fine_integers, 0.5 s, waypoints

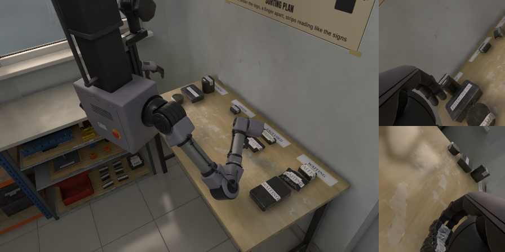R 425 -330 60, 16 -7 -98, 43 90 0, 57, tips 15 13 125, 24 85 126, 5 85 126, -11 41 65, -27 38 59. L 499 310 225, 31 -3 -95, -75 61 -26, 58, tips 15 -10 125, 24 -83 125, 5 -83 125, -11 -40 66, -27 -37 60. Base. Camera -483 -772 1075, 57 50 -66, 60 -80 -9
42534,-33037,5992,6604,28947,-530,5705,1485,1269,12462,2391,8456,12569,500,8492,12555,-1138,4058,6451,-2711,3786,5861,49895,31014,22549,-12563,25740,-2345,5773,1533,-1018,12457,2377,-8291,12521,500,-8291,12493,-1134,-4034,6559,-2701,-3748,5963,0,0,0

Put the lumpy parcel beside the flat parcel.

42621,-33007,5916,6470,28952,-641,4163,1524,1539,12452,2384,8281,12570,500,8290,12506,-1140,4057,6461,-2713,3785,5869,49886,31005,22537,-12564,25742,-2346,5758,1541,-1001,12456,2394,-8323,12519,500,-8296,12489,-1137,-4034,6501,-2703,-3747,5971,6,0,1
